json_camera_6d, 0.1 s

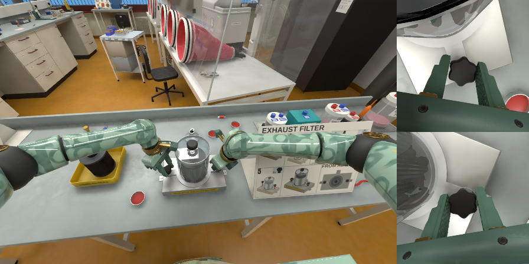R 83 139 624, -19 50 85, 77 -46 44, 34. L -125 155 607, 27 76 59, -42 65 -63, 34. Base. Camera 618, 0 -70 -72
{"right": {"position": [0.083, 0.139, 0.624], "rotation": [-0.604, -0.738, 0.300, 0.775, -0.457, 0.437], "gripper": 0.034}, "left": {"position": [-0.125, 0.155, 0.607], "rotation": [0.865, 0.083, -0.495, -0.424, 0.647, -0.634], "gripper": 0.034}, "base": [0.000, 0.000, 0.000]}

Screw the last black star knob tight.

{"right": {"position": [0.082, 0.139, 0.624], "rotation": [-0.599, -0.741, 0.304, 0.779, -0.452, 0.433], "gripper": 0.050}, "left": {"position": [-0.125, 0.155, 0.607], "rotation": [0.866, 0.083, -0.493, -0.423, 0.648, -0.634], "gripper": 0.050}, "base": [0.000, 0.000, 0.000]}
